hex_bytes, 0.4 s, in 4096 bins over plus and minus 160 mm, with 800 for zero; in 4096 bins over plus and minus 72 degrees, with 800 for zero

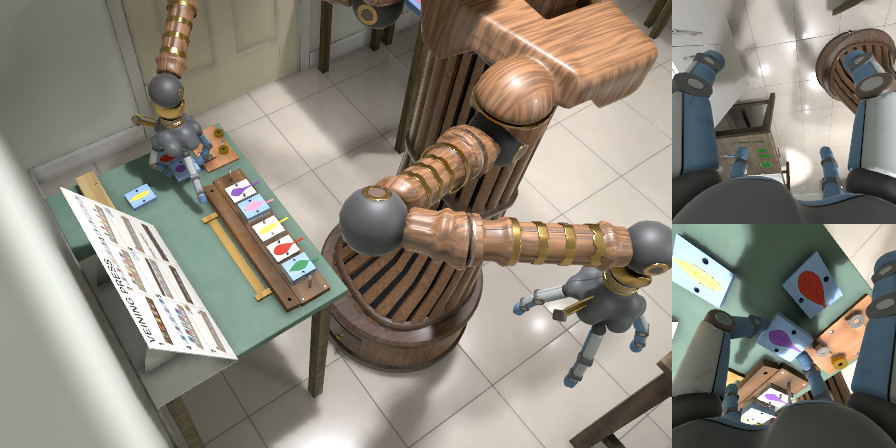R -347 1335 1079, 0 100 0, 87 0 49, 65, tips 0 -41 179, 137 0 165, 0 43 179, -137 0 164. L 514 1038 484, 0 100 0, -95 0 32, 195, tips 0 110 179, 110 0 179, 0 -110 179, -110 0 179. Camera 1383, 5 83 56, 100 -6 0

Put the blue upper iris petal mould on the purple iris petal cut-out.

6AA909532800800800BEB80080080080080080080080080080D80080B800800800800800800000800800800800800800800800800800800800
